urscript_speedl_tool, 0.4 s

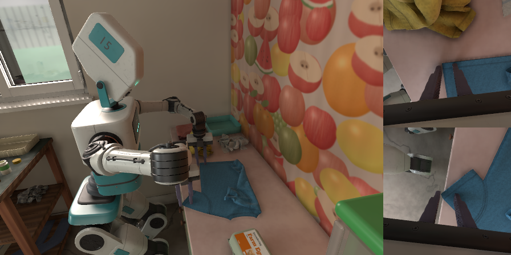R -78 684 722, 0 100 0, 98 0 19, 34. L 1 683 1005, 0 100 0, 100 0 2, 28. Base. Camera 701, -3 43 90, 100 8 0

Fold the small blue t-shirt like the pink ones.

speedl(in_tool([0.000, 0.000, 0.012, 0.00, 0.00, 0.00]), a=5) # right
rq_move(187) # right
speedl(in_tool([0.000, 0.000, 0.005, 0.00, 0.00, 0.00]), a=5) # left
rq_move(199) # left
set_base([0.000, 0.000, 0.000])
